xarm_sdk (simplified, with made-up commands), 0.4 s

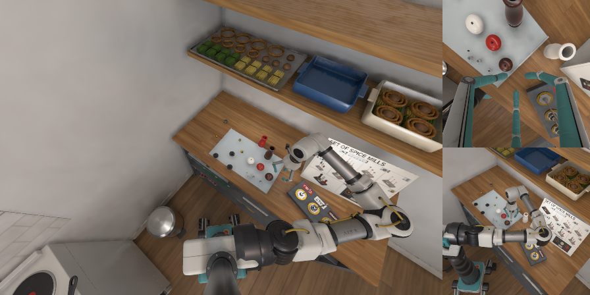R 349 -393 131, 0 1 -100, -47 -88 0, 46, tips 0 -30 200, 26 14 200, -26 15 200. Base. Camera 66 -27 1010, 48 -4 -87, -10 -100 -1
arm.set_servo_cartesian([348.9, -393.3, 131.1, -179.7, 0.1, -28.1])
arm.set_gripper_position(225)
arm.move_thumb(0.0, -29.6, 199.9)
arm.move_index(26.1, 14.4, 200.2)
arm.move_middle(-25.6, 14.6, 199.8)
base.move(0.0, 0.0, 0.0)

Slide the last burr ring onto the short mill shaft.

arm.set_servo_cartesian([349.5, -389.0, 132.6, -179.9, 0.0, -28.1])
arm.set_gripper_position(227)
arm.move_thumb(0.0, -30.0, 199.8)
arm.move_index(26.2, 14.4, 200.1)
arm.move_middle(-26.1, 15.2, 199.7)
base.move(0.1, -7.7, 5.2)
